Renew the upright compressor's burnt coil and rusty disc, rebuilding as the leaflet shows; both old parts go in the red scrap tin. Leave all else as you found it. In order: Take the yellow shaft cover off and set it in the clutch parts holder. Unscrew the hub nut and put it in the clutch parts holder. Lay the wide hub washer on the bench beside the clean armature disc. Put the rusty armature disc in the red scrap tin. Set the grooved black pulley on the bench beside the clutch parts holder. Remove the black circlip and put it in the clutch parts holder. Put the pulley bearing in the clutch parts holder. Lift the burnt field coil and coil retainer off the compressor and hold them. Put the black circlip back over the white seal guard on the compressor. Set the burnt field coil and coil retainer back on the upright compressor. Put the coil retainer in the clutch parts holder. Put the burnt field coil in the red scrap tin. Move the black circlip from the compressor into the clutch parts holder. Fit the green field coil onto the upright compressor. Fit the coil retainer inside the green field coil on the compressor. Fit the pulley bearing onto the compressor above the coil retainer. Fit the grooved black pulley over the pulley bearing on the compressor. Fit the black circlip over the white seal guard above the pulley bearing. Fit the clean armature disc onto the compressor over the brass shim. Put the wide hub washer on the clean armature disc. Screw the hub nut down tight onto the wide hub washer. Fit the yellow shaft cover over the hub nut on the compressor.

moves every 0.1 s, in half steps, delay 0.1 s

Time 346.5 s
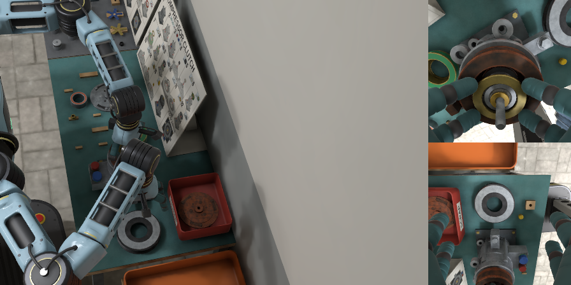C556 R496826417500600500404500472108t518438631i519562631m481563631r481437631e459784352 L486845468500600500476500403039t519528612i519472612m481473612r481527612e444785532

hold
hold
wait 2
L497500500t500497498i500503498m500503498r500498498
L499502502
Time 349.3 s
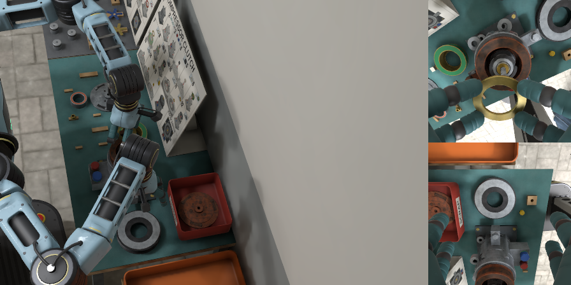C556 R495828426500600500404500472108t518438631i519562631m481563631r481437631e466782358 L483825472500600500478500402030t519523609i519477609m481477609r481523609e441775539

R473534623 L439532601499484502500e460510603
R471534621 L436548602500482503500e452520603
R473534620 L436556602500482503500
R472534617 L436558602502482501500
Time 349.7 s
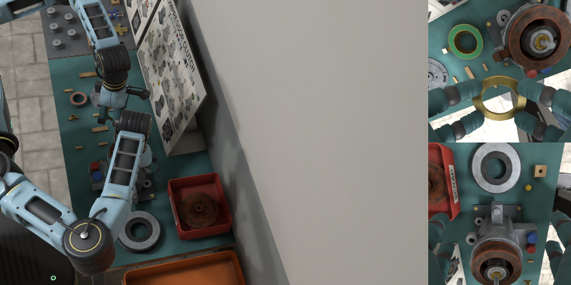C556 R490834447500600499404500472108t518438631i519562631m481563631r481437631e479778374 L473830489501600499488500401030t519523609i519477609m481477609r481523609e433777557

R474536607 L435560604500484503500
R479540590 L435560604500484503500
R484544562 L435560604500484503500
R490542535 L436560602502482501500
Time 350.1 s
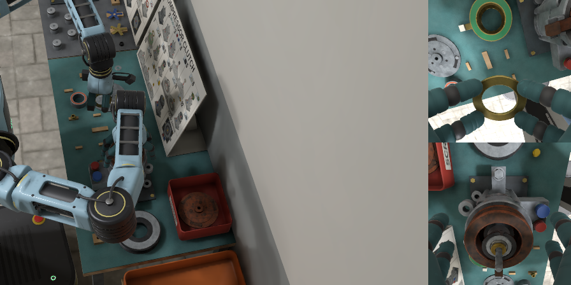C556 R487840463500600499404499472108t518438631i519562631m481563631r481437631e484779387 L464839504501600499497499400030t519523609i519477609m481477609r481523609e423781569

R495530514 L435558601502482501500
L436558599502482501500
L436558599500484503500
L436558602500484503500
